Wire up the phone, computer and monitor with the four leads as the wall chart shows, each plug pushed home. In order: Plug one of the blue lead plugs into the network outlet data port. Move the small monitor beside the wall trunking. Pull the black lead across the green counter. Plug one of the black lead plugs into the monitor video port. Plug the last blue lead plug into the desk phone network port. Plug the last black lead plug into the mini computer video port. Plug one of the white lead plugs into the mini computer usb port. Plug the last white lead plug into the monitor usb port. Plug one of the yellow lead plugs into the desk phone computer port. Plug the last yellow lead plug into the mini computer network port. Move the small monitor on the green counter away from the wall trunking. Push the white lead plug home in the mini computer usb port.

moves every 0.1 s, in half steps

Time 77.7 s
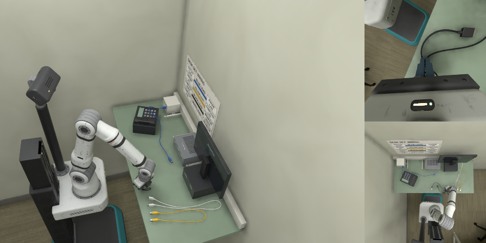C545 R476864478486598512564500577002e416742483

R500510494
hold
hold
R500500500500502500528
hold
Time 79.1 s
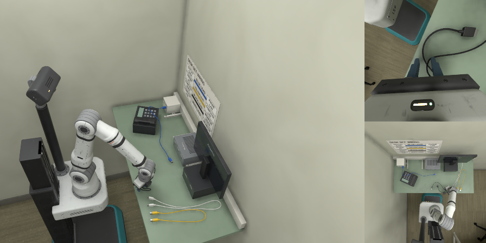C545 R476861478486598511563500578030e415742483

R498442512500484500500
R498436516500482500500
R499440521500486500500
R500458517500492500500
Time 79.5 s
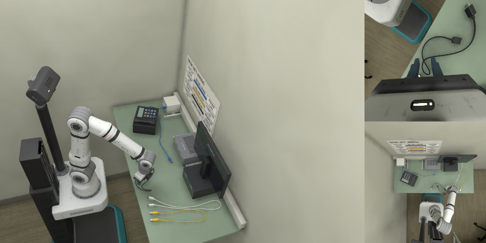C545 R476848481486599509554500584030e406741485

R499482508499496502500
hold
R500500500
hold
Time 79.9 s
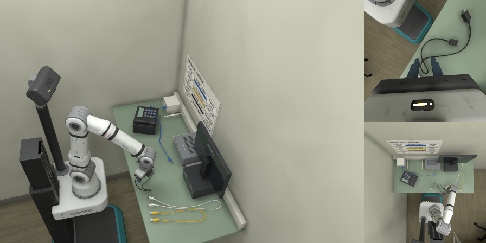C545 R476846482485598509552501585030e405741485

R498500516497498501500
R495500543494492504500
R490500567490484509500
R489500575485478512500
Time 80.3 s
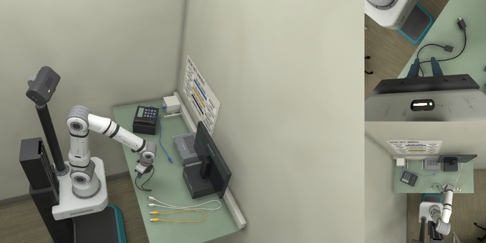C545 R474846490481598503547506588030e406741486

R491500578480474514500
R490498579477474515500
R490498579476474513500
R490500579477474511500
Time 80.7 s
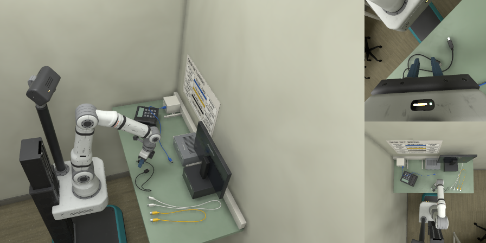C545 R472846508473594482527526593030e413742492

R489502581477474511500
R490508579475474510500
R491518569478478507500
R494532551486486503500
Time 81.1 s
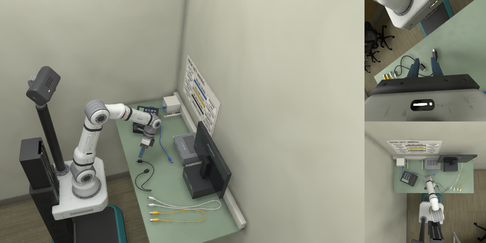C545 R470848525472587460507544590030e422745504

R496532528493492502500
hold
R499502502
R500500500502500501500
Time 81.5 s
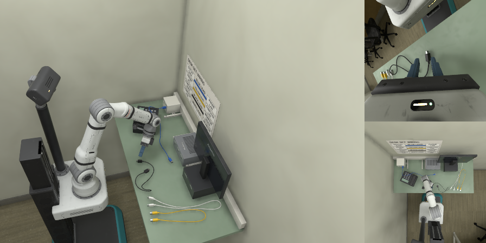C545 R469852529473585456503547588030e425747509

R500500500
hold
R499510497500496500492
R500532496500488500500
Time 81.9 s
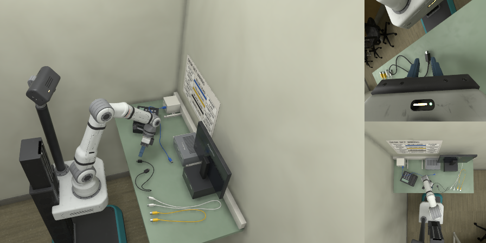C545 R469853528473586456502546589030e425747509

R500542496500484500500
R499536497500490500500
R501526498500496500500
R502518501
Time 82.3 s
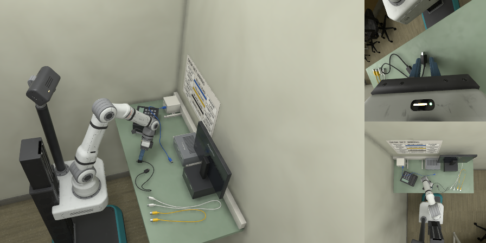C545 R469861528477585454495547588022e428749512

R500510500
R500506500
hold
hold
hold
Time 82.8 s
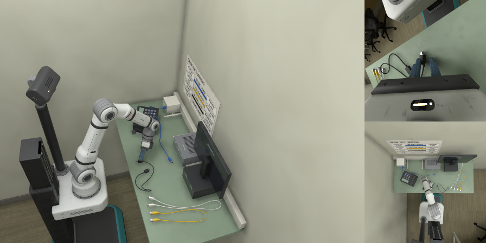C545 R469861528477585453495547588022e428749512

R500504494
R500504487
R499506485
R499508485
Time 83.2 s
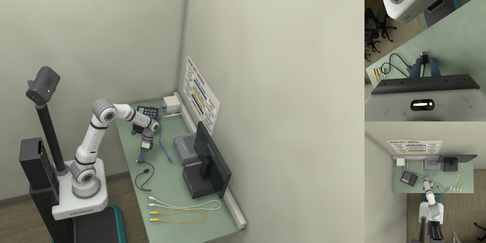C545 R469861526477585453495547588022e428749511

R501508485
R500508487
hold
hold
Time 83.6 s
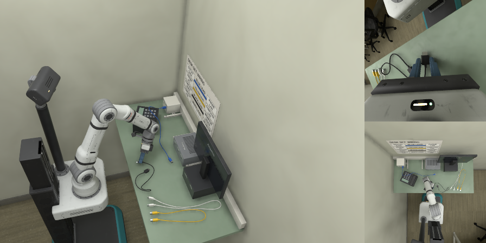C545 R469862524477586454495547588022e428749510

R500502496500500500497
R500502496500500500509
hold
R500502500497500501497
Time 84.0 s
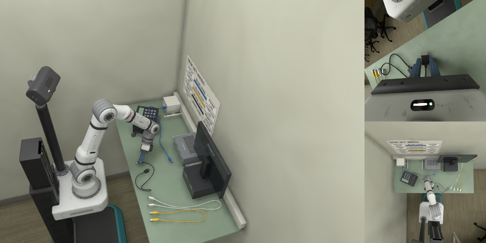C545 R469862523477586454495546589021e428749510

R500502500
R500502500500500500500
R501502498500500500496
R501502498500500500509
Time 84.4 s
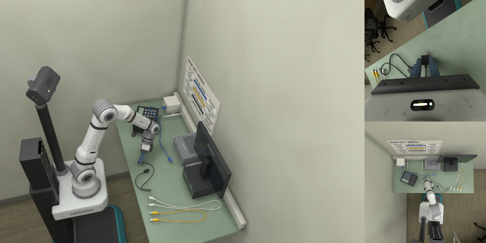C545 R469862523476585453495547588019e428749510

R500502500503500499500
R500504500513500499500
R500506500525500501500
R499506502532500501500
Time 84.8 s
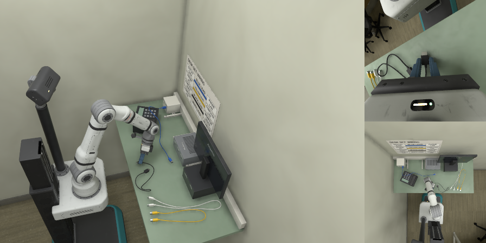C545 R469863523476589462495538592020e427747507

R499508502533500502500
R499508502533500502500
R499508502533500504500
R499508504533500504500
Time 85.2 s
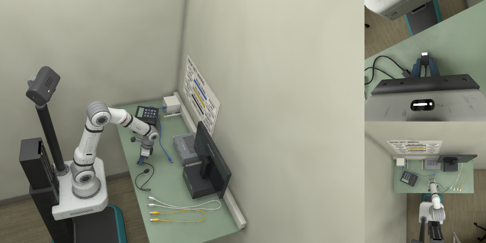C545 R469864523475596485494514599020e423745501

R499506502531500503500
R499506502519500501500
hold
hold
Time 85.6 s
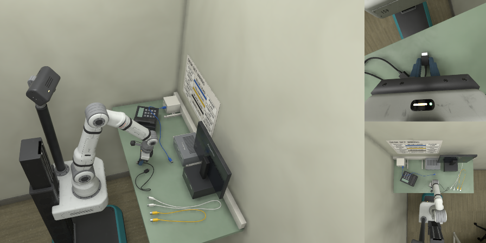C545 R469864523474597499494500600020e422744498

hold
R500502500500500500492
R500498500500502500500
R501480503500508500500
R503462503500516500500
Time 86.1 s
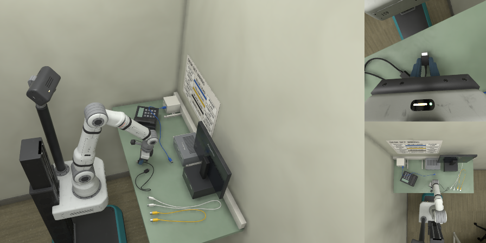C545 R470862524474597500498500600019e421744497

R508458503500526500500
R511466504500534500500
R517472506500536500500
R521474506500536500500
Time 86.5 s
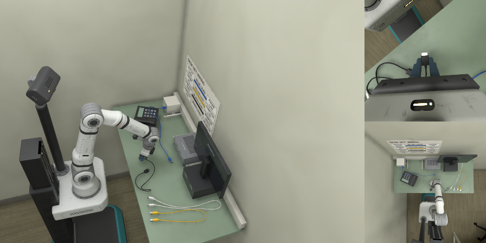C545 R473854525475597506523500597019e417743495

R525476507500538500500
R530480507500538500500
R529484509500536500500
R531484507500536500500
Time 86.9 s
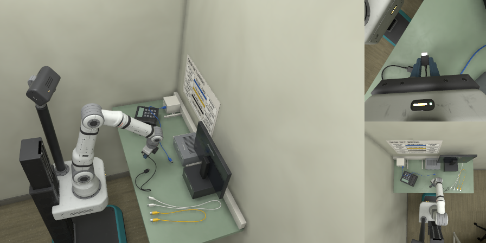C545 R479850526478597513550500587019e418743494

R531486507500538500500
R532486505500538500500
R533488504500536500500
R533488502501536498500
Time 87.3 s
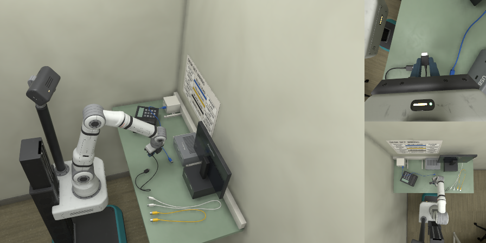C545 R486847528482596519572500569019e420743494

R533490497500536500500
R534490495500538500500
R535492492500538500500
R533494486498536499500
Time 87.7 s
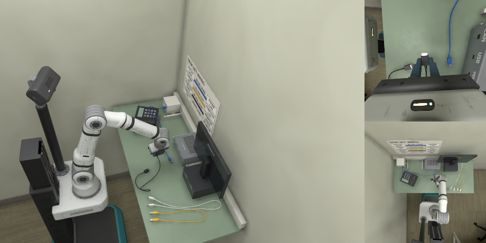C545 R494845526488596524589500546019e421744493

R530496483498536499500
R528496481501538498500
R527496478501538498500
R525498477500536500500
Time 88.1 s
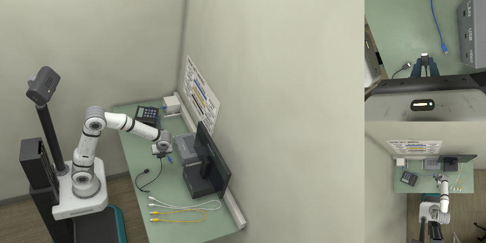C545 R500844522495596526598500519019e422744491

R526500476500536500500
R525500473498538499500
R523500472498538499500
R520500473500536500500
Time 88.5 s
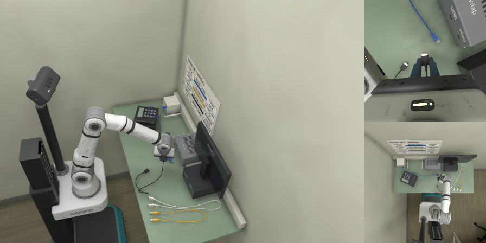C545 R505844516503597526600500491019e422744490

R521502472500536500500
R521502472500538500500
R519502471498538499500
R520502469498536499500
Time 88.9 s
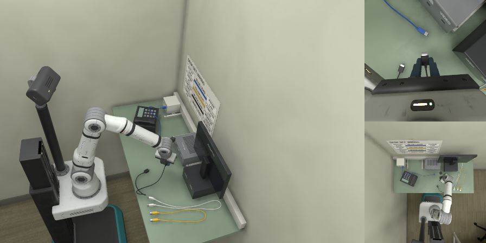C545 R510845509510597524593500463019e423744489

R520500469500536500500
R520502469500536500500
R519502471498538499500
R522502470498538499500
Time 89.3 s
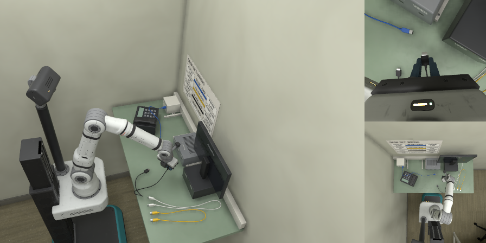C545 R514845503516597520579500438019e423744487

R522502470501536498500
R522502470501536498500
R519502471500538500500
R522502470500538500500
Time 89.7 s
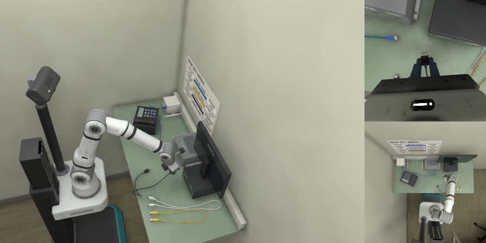C545 R519846496521596515558500419019e424744487

R522504470498536499500
R523506472498536499500
R529510479500528500500
R533514485500518500500
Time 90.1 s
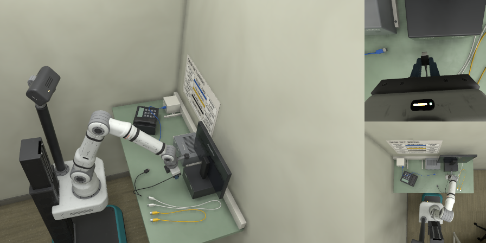C545 R525848491524597510538500408019e428746486

R524510492500510500500
hold
hold
hold
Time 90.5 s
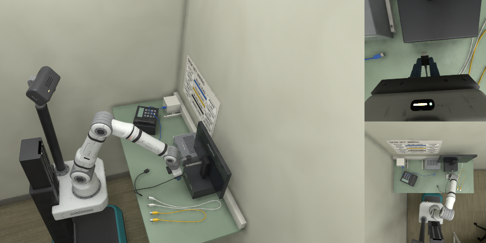C545 R527848490525596509535500406019e431747486

R505512504
R510524508
R515528512
R513524511
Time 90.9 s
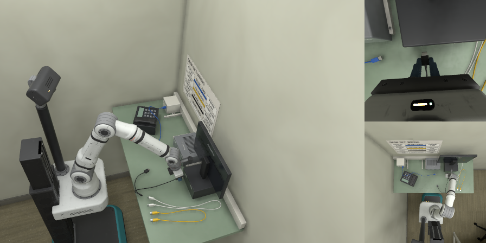C545 R529853492524597509535500406019e435748486

R506516507
hold
R500500500
hold
hold
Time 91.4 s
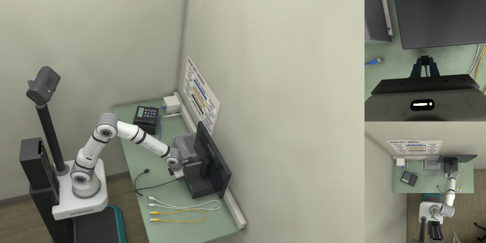C545 R530855492525596509535500406019e436749486

R508498501499500502500
R516498502
R518500502
R514498503
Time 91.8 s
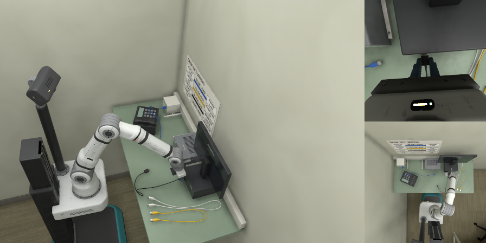C545 R533854493523597509535500406019e439750487

R511498504
R513502505
R511502504
hold
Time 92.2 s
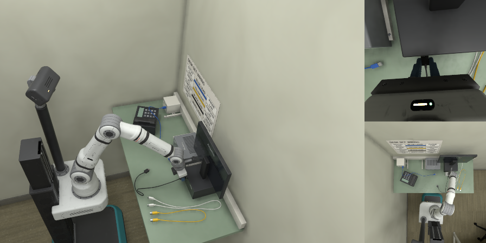C545 R534854493523597509535500406019e440751487

hold
R509502503501500498490
R513504505
R515504506
R515502506500500500500
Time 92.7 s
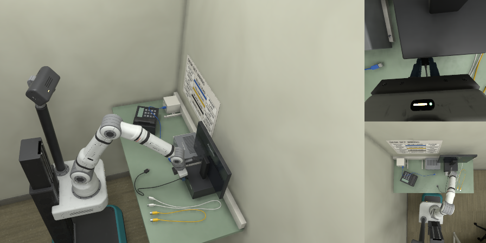C545 R535854493523597509535500406019e441751487

R517502506499500502500
R519502507
R519502505
hold
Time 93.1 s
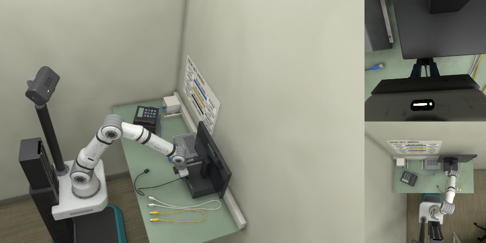C545 R535854494521598508535500406018e442752487

R516502504
hold
R514502503
R506500500
R498500499
hold
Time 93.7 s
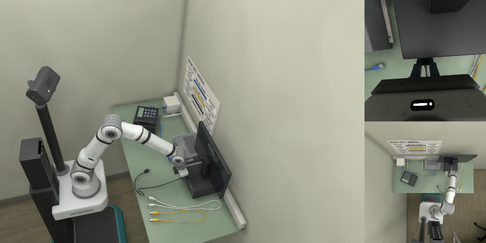C545 R535854494522597508535500406018e441751487

R496498499
hold
hold
R498498499499500502511
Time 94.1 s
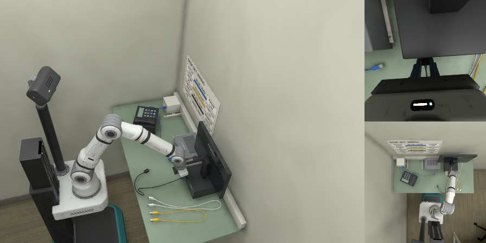C545 R535854494522597508535500406018e441751487

R500498500
hold
R498498499
R491484497
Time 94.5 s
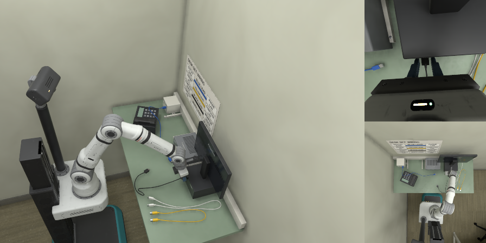C545 R535854494522597508535500406029e441751487

R479466492
R468452488
R464450487
R476468491
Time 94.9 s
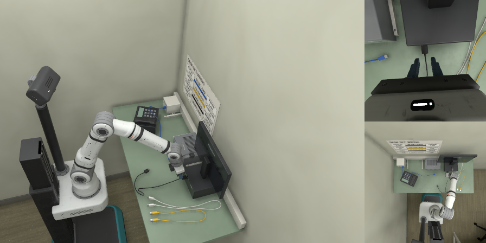C545 R529844491522597508535500406029e433747486

hold
hold
hold
R494500521501506498500
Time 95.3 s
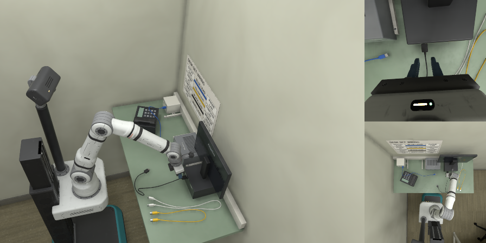C545 R528844492522597508535500406029e431747486

R489502541501516498500
R488504545501526498500
R488504538501534498500
R489502534501538496500
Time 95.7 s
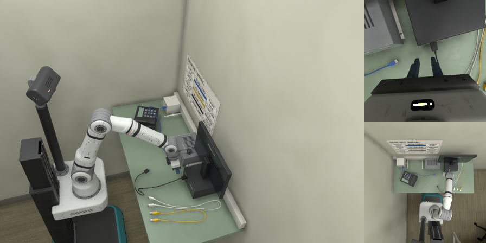C545 R526845501525597504514500401029e429746489

R489500534500538496500
R489502534499538497500
R489502534501538498500
R489502534501540496500
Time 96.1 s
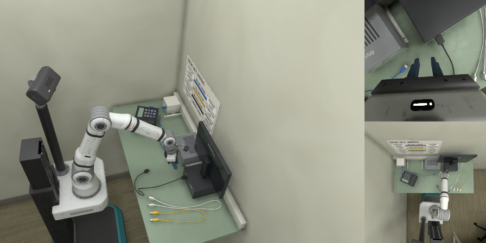C545 R523845509527596496485500401029e427745493

R488502534500540496500
R488504534499538497500
R489504534499538497500
R489502534499538497500
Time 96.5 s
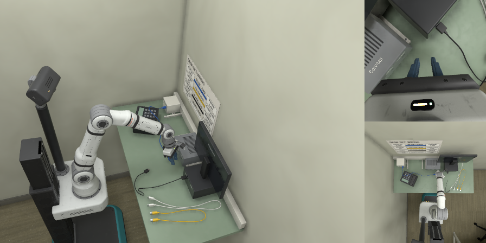C545 R521846516527596487457500410029e427746496

R488502534499538497500
R488502534499538497500
R489502534497538497500
R489506536497538497500
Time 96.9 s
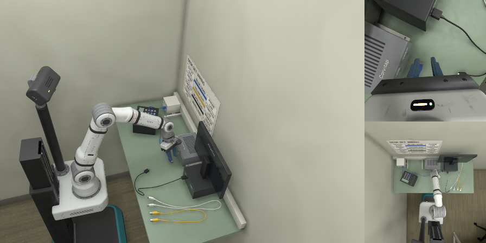C545 R518846524524595478433500426029e429747501

R487508536499538497500
R486510533499538497500
R488512532499538497500
R490524528498530499500
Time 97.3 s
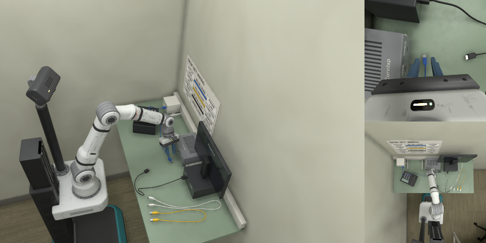C545 R515849531518594471415500448029e433750507

R492532521498518499500
R496522511500508500500
R499508504500502500500
hold
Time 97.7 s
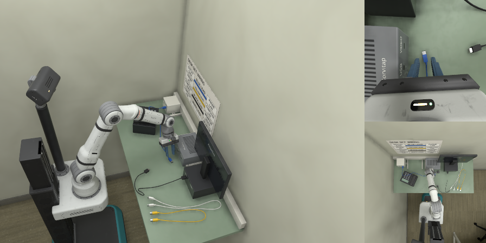C545 R515853533516594470412500453029e436752510

hold
R501518498500494500492
R503536499502490501500
R503542499502490501500
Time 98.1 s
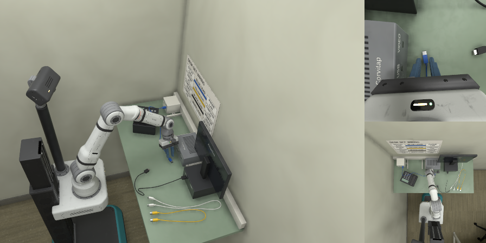C545 R515858533517594471414500449021e437752510

R501536498500492500500
R500526500
R500520500
hold
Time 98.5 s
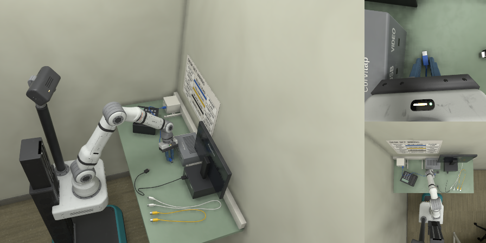C545 R515864533518594471416500447021e439754512

hold
hold
R500500500
R500500500500500500497
hold
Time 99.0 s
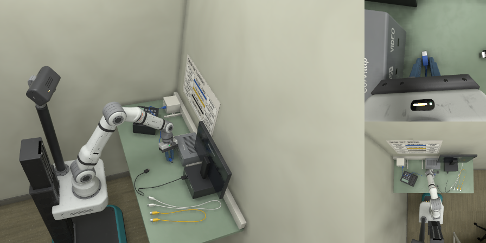C545 R515864533518594471415500447018e439754512

R500500500500500500496
hold
R500500500500500500497
hold
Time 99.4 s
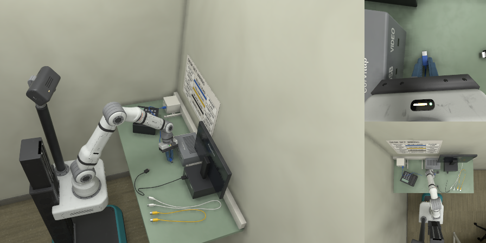C545 R515864533518594471415500447014e439754512

R500500500500500500497
hold
hold
R500498500500500500496
R500500500500500500509
R500502500
R500504500
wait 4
R500504500500500500492
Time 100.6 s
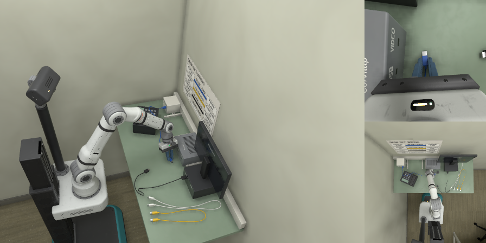C545 R515864533518594471416500447013e439754512

R499498502
R497470503500496500500
R493436506500494500500
R483412517500490500500
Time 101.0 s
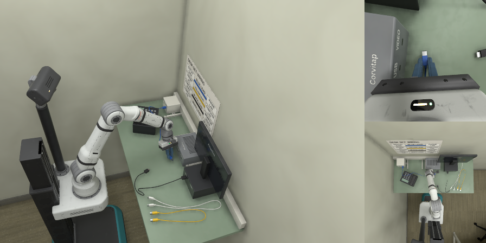C545 R514857534519594472417500445013e436752510

R478404530500486500500
R472404541500484500500
R466406545500484500500
R462410550499486502500
